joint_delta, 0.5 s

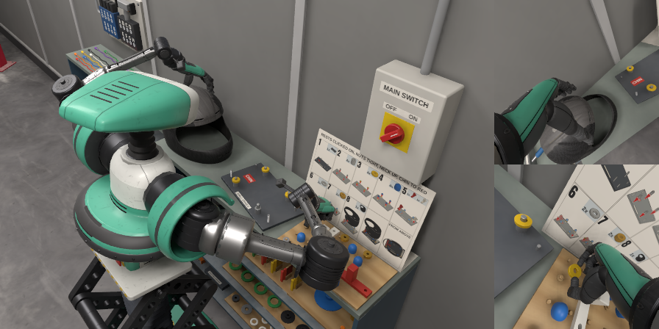R joints 78 55 -93 109 37 -58 68, 529 -176 40, 0 0 -100, 100 5 0, 13, tips 17 27 106, 17 66 108, 7 44 68, -10 40 61, -21 40 55. L joints 93 91 -65 115 89 -73 15, 464 379 311, -1 1 -100, -99 16 1, 96, tips 15 12 123, 21 -106 124, 4 -106 125, -13 -107 122, -28 -104 102. Torso joints 233. Base. Camera -300 -809 1095, 50 60 -62, 76 -65 0

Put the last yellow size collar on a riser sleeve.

R526460501590533487416498t500501499i500498499m500500499r500501499l500500500 L499500499500499501500500 B500500500
